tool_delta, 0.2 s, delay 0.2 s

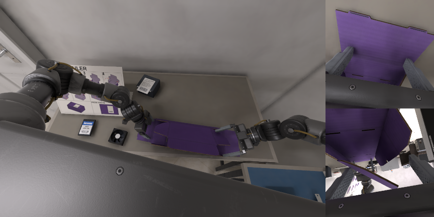R 285 648 190, -82 56 -8, 10 0 -100, 110. L -73 734 297, 34 94 -5, 16 0 99, 100. Base. Camera 1551, 0 86 51, 100 0 0

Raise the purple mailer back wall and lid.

R521534526499500501500 L505498511500501500501 B500500500
